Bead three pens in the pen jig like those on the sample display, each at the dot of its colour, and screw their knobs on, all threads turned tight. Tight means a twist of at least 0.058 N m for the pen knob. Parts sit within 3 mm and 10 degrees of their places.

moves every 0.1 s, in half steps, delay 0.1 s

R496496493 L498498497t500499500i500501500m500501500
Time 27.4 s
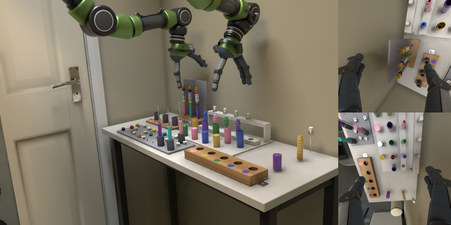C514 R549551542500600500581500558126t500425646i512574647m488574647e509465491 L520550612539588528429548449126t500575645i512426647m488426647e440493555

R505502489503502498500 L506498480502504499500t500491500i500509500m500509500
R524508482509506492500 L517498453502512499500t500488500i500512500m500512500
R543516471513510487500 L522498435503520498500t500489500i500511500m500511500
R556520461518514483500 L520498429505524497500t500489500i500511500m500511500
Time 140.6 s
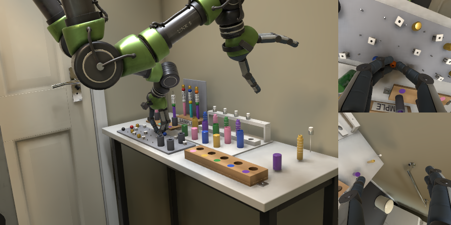C514 R567531483577558526561421495126t500425646i512574647m488574647e460518441 L483600584499600501427498569005t500511645i512489647m488489646e423509542

L496498501
L496496501
L497494499
hold
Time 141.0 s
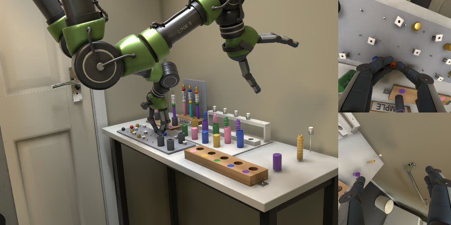C514 R567531483577558526561421495126t500425646i512574647m488574647e460519441 L483599584499600501427498569005t500511645i512489647m488489646e423509542

hold
hold
hold
L498478501
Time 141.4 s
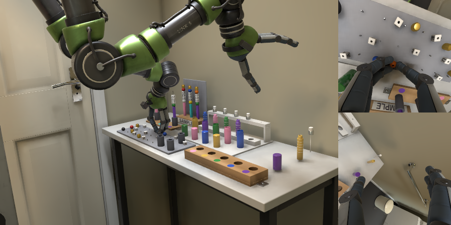C514 R567531483577558526561421495126t500425646i512574647m488574647e460519441 L483599584498600501427498569005t500511645i512489647m488489646e422510542

L499454503
L507422514
L516402528
L528388546498502501500
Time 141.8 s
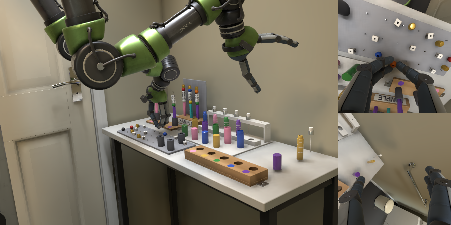C514 R567531483577558526561421495126t500425646i512574647m488574647e460519441 L484589586499600502427498569005t500511645i512489647m488489646e420511541

L537384557
L543384565498504501500
L546388570
L548396576498504501500
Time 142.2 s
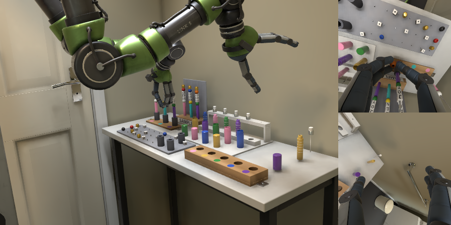C514 R567531483577558526561421495126t500425646i512574647m488574647e460519441 L490573594498600501428498570005t500511645i512489647m488489646e424508545

L548410576
L541436566
L532460553
L522480533
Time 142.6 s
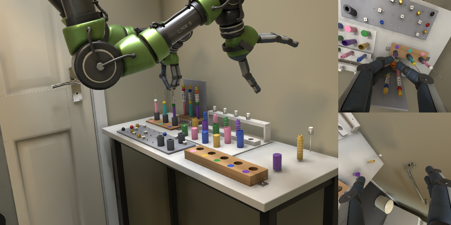C514 R567531483577558526561421495126t500425646i512574647m488574647e460519441 L498559607498600500429499571005t500511645i512489647m488489646e435499554

L512490518
hold
L499498503
hold
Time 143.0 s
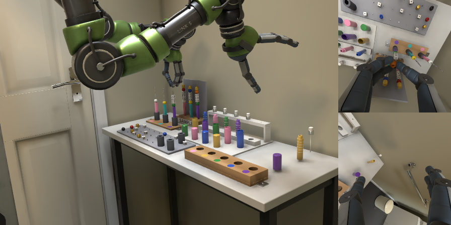C514 R567531483577558526561421495126t500425646i512574647m488574647e460519441 L500558609498600500429498571005t500511645i512489647m488489646e438496556

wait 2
L495506503
L492514505
L488520508
L490522507
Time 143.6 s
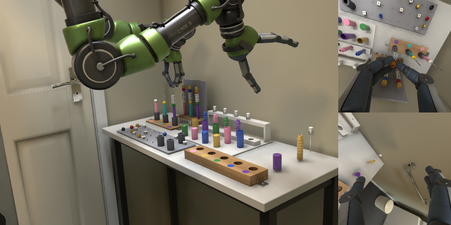C514 R567531483577558526561421495126t500425646i512574647m488574647e460519441 L500559610498600500429498571005t500511645i512489647m488489646e437496556

L493522504500502500500
L496524501
L497524499
L497522499
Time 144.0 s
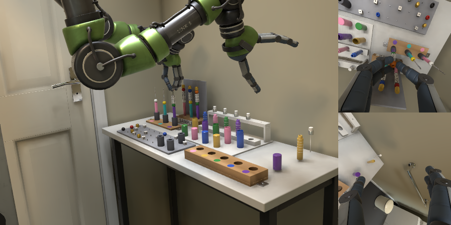C514 R567531483577558526561421495126t500425646i512574647m488574647e460519441 L499563611498600500430498571005t500511645i512489647m488489646e437496557

L497516499
L497510499
hold
hold
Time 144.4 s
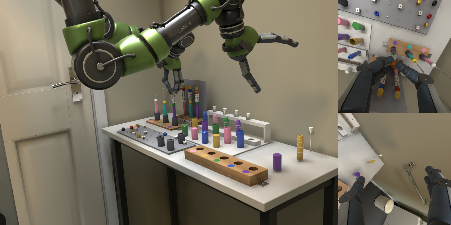C514 R567531483577558526561421495126t500425646i512574647m488574647e460519441 L499566611498600500430498571005t500511645i512489647m488489646e438496557

hold
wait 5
Lt500499500i500502499m500501500
L497496499t500499500i500501500m500501500
Lt500501500i500498500m500498500
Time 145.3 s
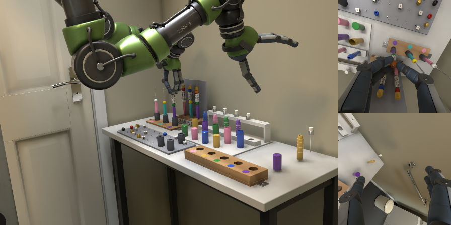C514 R567531483577558526561421495126t500425646i512574647m488574647e460519441 L499566611498600500430498571005t500511645i512489647m488489647e438496557

Lt500503500i500497500m500497500
Lt500504500i500496500m500496500
Li500496500m500496500
Lt500503500m500498500
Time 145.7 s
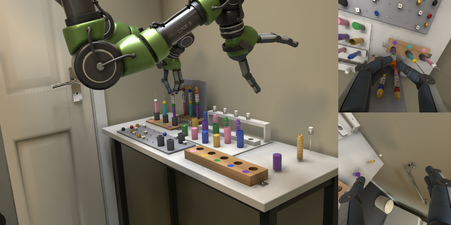C514 R567531483577558526561421495126t500425646i512574647m488574647e460519441 L499566611498600500430498571013t500515646i512486647m488485647e438496557

hold
hold
hold
L497488495
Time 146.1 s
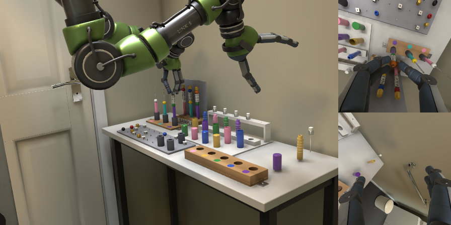C514 R567531483577558526561421495126t500425646i512574647m488574647e460519441 L499566611498600500430498571016t500517646i512484647m488484647e438496557

L498472489
L502464463500510500500
L509472422500528500500
L512496387500548500500
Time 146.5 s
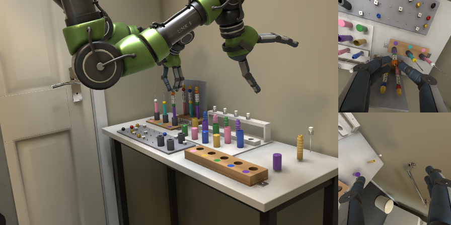C514 R567531483577558526561421495126t500425646i512574647m488574647e460519441 L500562606498600500433498575016t500517646i512484647m488484647e436499553

L513518370499564498500
L513536370499572498500
L513548374499576498500
L513556381499578498500
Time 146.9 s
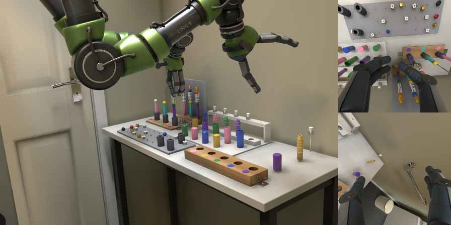C514 R567531483577558526561421495126t500425646i512574647m488574647e460519441 L502566585498600501466499594016t500517646i512484647m488484647e427507541

L513560389499578498500
L511560390499578498500
L512562387498578497500
L512564384498576497500
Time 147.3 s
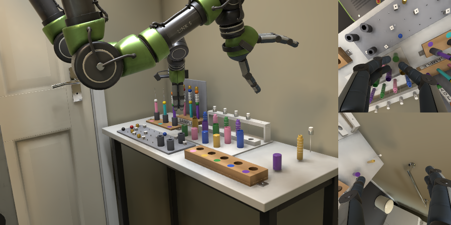C514 R567531483577558526561421495126t500425646i512574647m488574647e460519441 L505576567499600501509499600016t500517646i512484647m488484647e419512533

L513564381498572497500
L509558394499560498500
L507546416499544498500
L504532445499528498500
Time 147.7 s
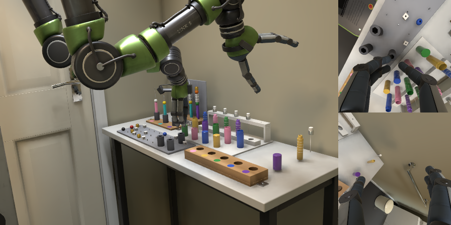C514 R567531483577558526561421495126t500425646i512574647m488574647e460519441 L507586549499600501544500590016t500517646i512484647m488484647e414514528

L502518467
L499508484499508498500
hold
hold
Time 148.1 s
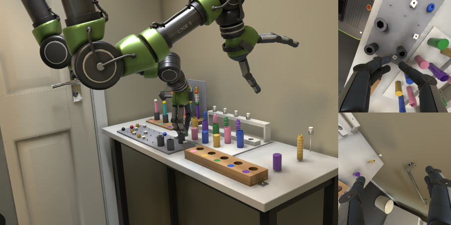C514 R567531483577558526561421495126t500425646i512574647m488574647e460519441 L507588545500600500550500586016t500517646i512484647m488484647e414514527

hold
L498514501
L499530503
L501546504
L501550502
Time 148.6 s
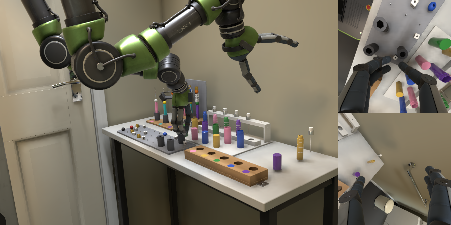C514 R567531483577558526561421495126t500425646i512574647m488574647e460519441 L507591545500600500550500586016t500517646i512484647m488484647e415514528

L501544502
L497534499
L497520499
L497512499
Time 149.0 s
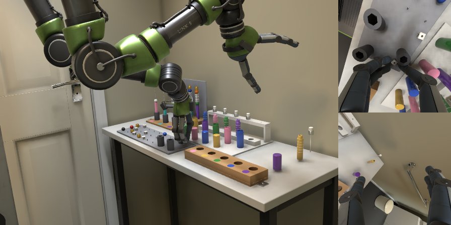C514 R567531483577558526561421495126t500425646i512574647m488574647e460519441 L508598546500600500550500586016t500517646i512484647m488484647e417513528

hold
hold
hold
Lt500496500i500505500m500504500
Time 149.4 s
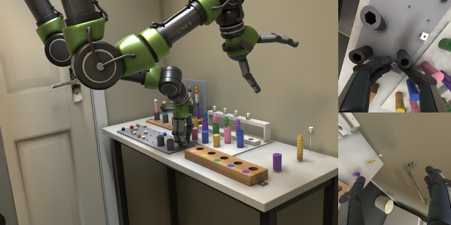C514 R567531483577558526561421495126t500425646i512574647m488574647e460518441 L508599545500600500550500586016t500517646i512484647m488484647e418513528

Lt500495500i500506500m500505500
Lt500495500m500505500
L498500501t500495500i500506500m500506500
Lt500495500i500507499m500505500
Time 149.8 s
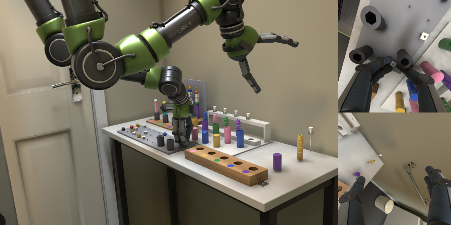C514 R567531483577558526561421495126t500425646i512574647m488574647e460518441 L508599545500600500550500586007t500512646i512487647m488489647e418513528

Lt500500499i500502499m500506500
Lt500498499i500504498m500501499
Lt500495497i500506497m500502498
Lt500494498
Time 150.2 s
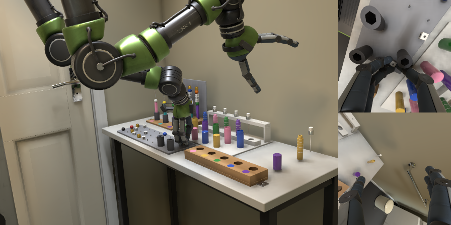C514 R567531483577558526561421495126t500425646i512574647m488574647e460519441 L508599546500600500550500586003t500511645i512488647m488493646e418513528

hold
Lt500496499
L497498499
L497496499
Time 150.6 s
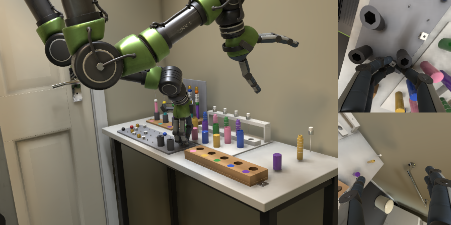C514 R567531483577558526561421495126t500425646i512574647m488574647e460519441 L508599546500600500550500586002t500510645i512487647m488494645e418513528

L497492499
L498490501
hold
hold
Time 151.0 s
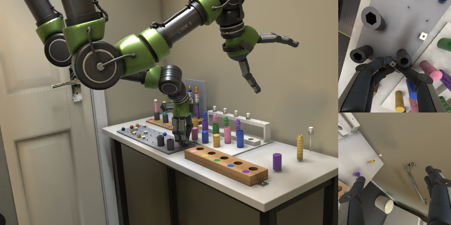C514 R567531483577558526561421495126t500425646i512574647m488574647e460519441 L508598546500600500550500586002t500510645i512487647m488494645e417513528

hold
L497478499
L497452499t500497499
L497416499i500506499
L497390499
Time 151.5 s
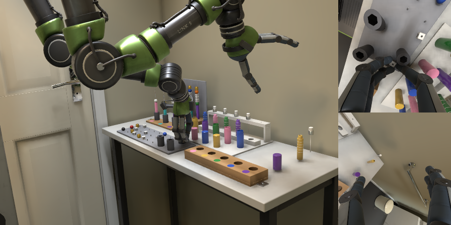C514 R567531483577558526561421495126t500425646i512574647m488574647e460519441 L508594546501600500550500586002t500510645i512487647m488494645e415514528

L497370502499500503500
L497362507i500506498
L492366524498500504500
L486376548t500496498
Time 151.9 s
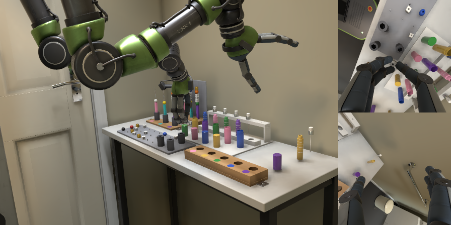C514 R567531483577558526561421495126t500425646i512574647m488574647e460519441 L508574546500600500550500586002t500510645i512488648m488494645e412515528

L477402582498500504500
L472432610
L468464629
L466484637499500503500
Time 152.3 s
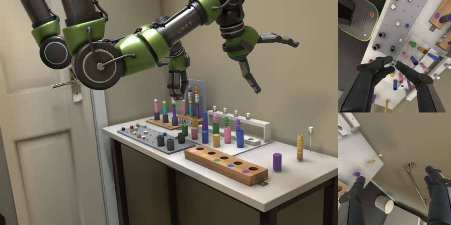C514 R567531483577558526561421495126t500425646i512574647m488574647e460519441 L505558559498600499550502586002t500510645i512488648m488494645e412515532

L465494640501500504500
L465498640
L465500640499500503500
L465500640499500503500
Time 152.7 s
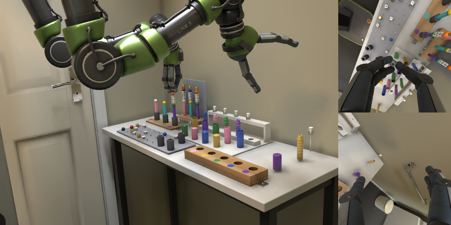C514 R567531483577558526561421495126t500425646i512574647m488574647e460519441 L499557582496600498550503586002t500510645i512488648m488494645e413514538

L465498640
L464498638
L465498636501500502500
L466498627
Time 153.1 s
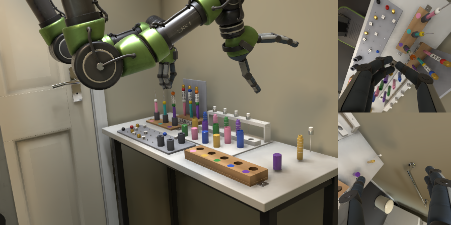C514 R567531483577558526561421495126t500425646i512574647m488574647e460519441 L494558605495600497550505586002t500510645i512488648m488494645e415511547

L473498604t500497499i500507497
L480498575
L486498545
L492498524
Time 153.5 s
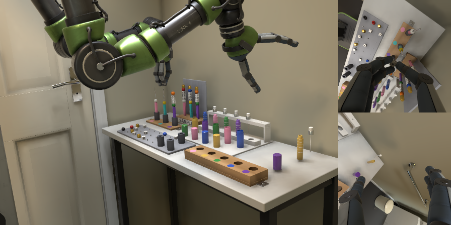C514 R567531483577558526561421495126t500425646i512574647m488574647e460519441 L490558621494600497550505586002t500510645i512488647m488494645e417509554

hold
hold
hold
L501506504499496503500
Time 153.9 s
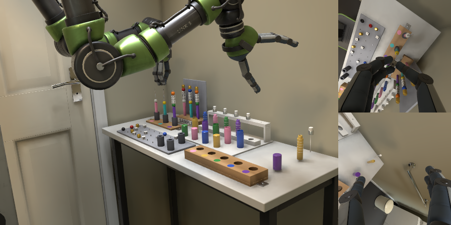C514 R567531483577558526561421495126t500425646i512574647m488574647e460519441 L489558624494600498550505586002t500510645i512488647m488494645e417509555

L503516508501492504500
L504522509502490506500
L503526508502490506500
L501532504
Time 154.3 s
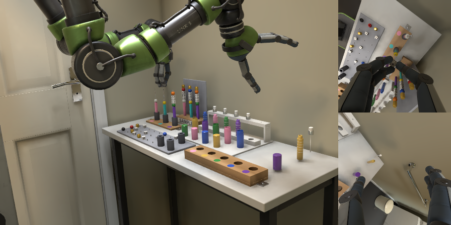C514 R567531483577558526561421495126t500425646i512574647m488574647e460519441 L490561625491600498546506589002t500510645i512488647m488494645e419507556

L498538501501496502500
L499550498
L499556498
L499556498
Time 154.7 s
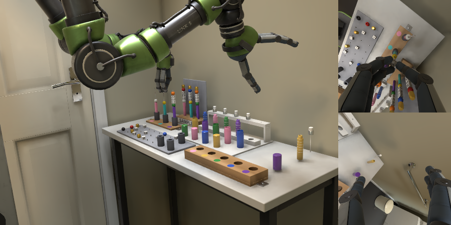C514 R567531483577558526561421495126t500425646i512574647m488574647e460519441 L490568625490600498544506589002t500510645i512488647m488494645e420507556

L499544498
L497530499
L497516499
L497508499
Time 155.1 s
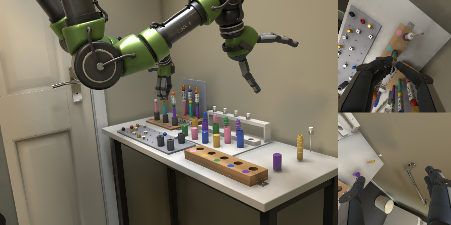C514 R567531483577558526561421495126t500425646i512574647m488574647e460519441 L490575625490600498545506589002t500510645i512488647m488494645e421506557

hold
hold
hold
Lt500497499i500505498
Lt500499500i500502500
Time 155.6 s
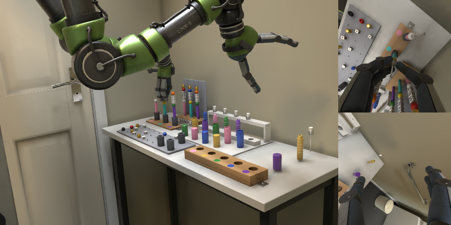C514 R567531483577558526561421495126t500425646i512574647m488574647e460519441 L490575625491600498545506589002t500510645i512488647m488494645e421506557

Lt500501500i500499500m500499500
Lt500502500i500498500m500497500
Lt500504499i500497499m500496500
Lt500505499i500496499m500495500
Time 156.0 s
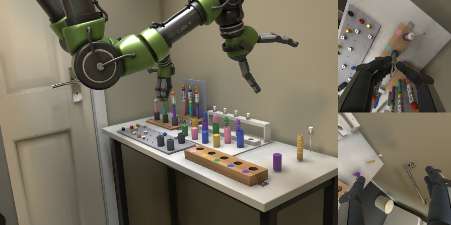C514 R567531483577558526561421495126t500425646i512574647m488574647e460519441 L490575625491600498545506589006t500512645i512486648m488493645e421506557

Lt500504500m500494501
Li500499500m500494501
L499494498
L499478498
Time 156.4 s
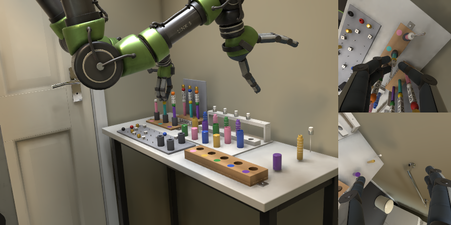C514 R567531483577558526561421495126t500425646i512574647m488574647e460519441 L490575625491600498545506589015t500516645i512483647m488486646e421506557

L499458498t500501500
L495426496
L491404489500498500500
L474396467500494500500m500499500
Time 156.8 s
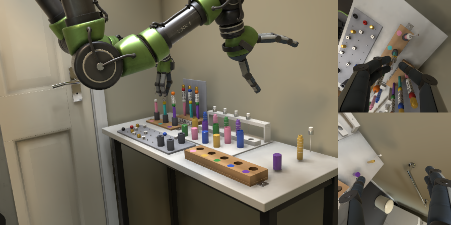C514 R567531483577558526561421495126t500425646i512574647m488574647e460519441 L490568625491600498544506589016t500517645i512484647m488485646e420507556

L455410443501490497500
L436446420501486497500
L428486409502482496500
L427532407502480496500
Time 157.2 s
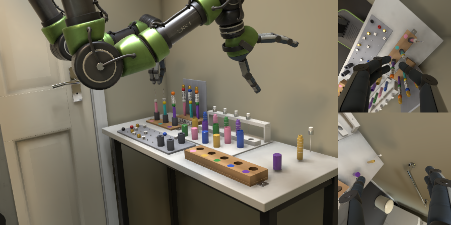C514 R567531483577558526561421495126t500425646i512574647m488574647e460519441 L482555615493600499538504592016t500517645i512484647m488484646e411513548

L431564414501478494500
L436586420501478494500
L442596426501478494500
L443602427501480494500
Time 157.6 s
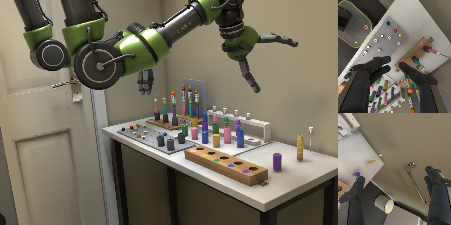C514 R567531483577558526561421495126t500425646i512574647m488574647e460519441 L471567601496600499527502596016t500517645i512484647m488484646e397518536

L444602429501480494500
L443600432501482494500
L448592436502484496500
L459574448501488497500
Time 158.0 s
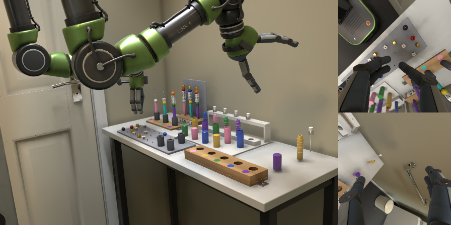C514 R567531483577558526561421495126t500425646i512574647m488574647e460519441 L464581591499600500517501598016t500517645i512484647m488484646e389519530

L470552462
L483530478501496497500
L490518488
hold
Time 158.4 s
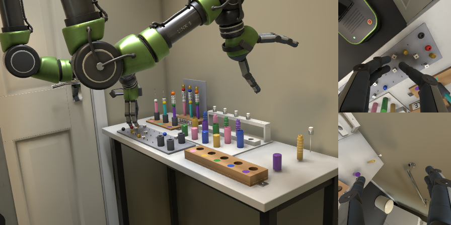C514 R567531483577558526561421495126t500425646i512574647m488574647e460518441 L459590585500600500513500599016t500517645i512484647m488484646e382519526

hold
hold
hold
L498510501500498500500t500499500i500502499m500501500
L498522504t500496499i500504499m500502500
